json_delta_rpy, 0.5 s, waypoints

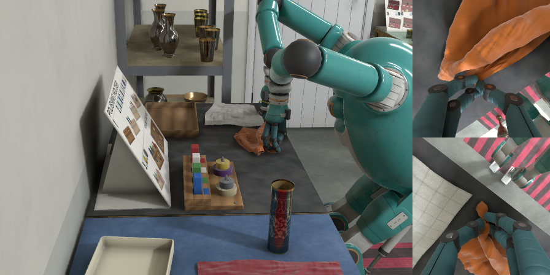R 368 -36 23, 1 1 -100, -71 71 0, 0, tips 0 0 144, 12 12 144, -12 9 147. L 362 132 17, 1 2 -100, -63 -78 -2, 0, tips 0 -1 142, 12 -14 143, -12 -1 146. Base. Camera 525 1621 661, 4 -92 -38, -100 -4 1

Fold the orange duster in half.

{"right": {"position": {"x": 2.0, "y": 0.1, "z": 10.0}, "thumb": {"thumb_x": 0.0, "thumb_y": 23.2, "thumb_z": -15.6}, "index": {"index_x": 0.0, "index_y": -12.6, "index_z": -5.6}, "middle": {"middle_x": 0.0, "middle_y": -23.1, "middle_z": -11.9}}, "left": {"position": {"x": 1.9, "y": 2.1, "z": 14.0}, "rotation": {"roll": 0.0, "pitch": 0.0, "yaw": 0.6}, "thumb": {"thumb_x": 0.0, "thumb_y": -18.8, "thumb_z": -11.4}, "index": {"index_x": 0.0, "index_y": 7.6, "index_z": -3.0}, "middle": {"middle_x": 0.0, "middle_y": 20.6, "middle_z": -11.8}}, "base": {"forward": 0.1, "left": 0.1, "turn_left": 0.0}}
